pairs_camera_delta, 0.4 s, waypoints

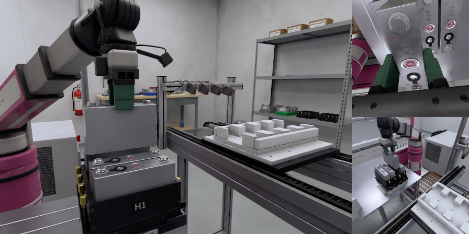R -117 -30 446, 0 99 16, 47 14 -87, 40. Camera 1071, 0 -99 -16

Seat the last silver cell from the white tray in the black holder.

position x=+0 y=+45 z=+9 rotation rx=+0.1 ry=-0.5 rz=-0.1 grip=-40
